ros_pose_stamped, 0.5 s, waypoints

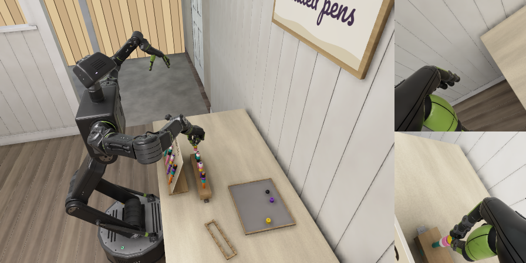R 456 -122 154, 0 0 -100, 82 57 0, 2, tips 14 36 125, 24 50 125, 7 56 125, -10 40 63, -21 39 57. L 339 432 347, 0 0 -100, -99 -10 0, 96, tips 15 12 123, 21 -106 124, 4 -106 125, -13 -107 122, -28 -104 102. Base. Camera 311 -1145 1035, 12 78 -62, 98 -19 -5
right_pose: {position: {x: 0.4560, y: -0.1222, z: 0.1543}, orientation: {x: 0.466, y: 0.885, z: 0.002, w: 0.001}}
right_gripper: {position: 0.0021}
right_thumb: {thumb_x: 0.0141, thumb_y: 0.0356, thumb_z: 0.1245}
right_index: {index_x: 0.0237, index_y: 0.0496, index_z: 0.1254}
right_middle: {middle_x: 0.0068, middle_y: 0.0558, middle_z: 0.1252}
right_ring: {ring_x: -0.0096, ring_y: 0.0402, ring_z: 0.0633}
right_little: {little_x: -0.0208, little_y: 0.0391, little_z: 0.0565}
left_pose: {position: {x: 0.3388, y: 0.4318, z: 0.3473}, orientation: {x: -0.742, y: 0.670, z: 0.000, w: 0.000}}
left_gripper: {position: 0.0960}
left_thumb: {thumb_x: 0.0150, thumb_y: 0.0120, thumb_z: 0.1231}
left_index: {index_x: 0.0211, index_y: -0.1057, index_z: 0.1242}
left_middle: {middle_x: 0.0040, middle_y: -0.1062, middle_z: 0.1253}
left_ring: {ring_x: -0.0125, ring_y: -0.1069, ring_z: 0.1215}
left_little: {little_x: -0.0281, little_y: -0.1044, little_z: 0.1022}
base: {forward: 0.0000, left: 0.0000, turn_left: 0.000}

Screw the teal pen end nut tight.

right_pose: {position: {x: 0.4562, y: -0.1209, z: 0.1528}, orientation: {x: 0.788, y: 0.615, z: 0.002, w: 0.001}}
right_gripper: {position: 0.0000}
right_thumb: {thumb_x: 0.0175, thumb_y: 0.0512, thumb_z: 0.1192}
right_index: {index_x: 0.0226, index_y: 0.0483, index_z: 0.1241}
right_middle: {middle_x: 0.0059, middle_y: 0.0492, middle_z: 0.1223}
right_ring: {ring_x: -0.0095, ring_y: 0.0401, ring_z: 0.0587}
right_little: {little_x: -0.0207, little_y: 0.0392, little_z: 0.0535}
left_pose: {position: {x: 0.3384, y: 0.4321, z: 0.3472}, orientation: {x: -0.742, y: 0.670, z: -0.001, w: 0.001}}
left_thumb: {thumb_x: 0.0150, thumb_y: 0.0119, thumb_z: 0.1231}
base: {forward: 0.0000, left: -0.0001, turn_left: 0.000}
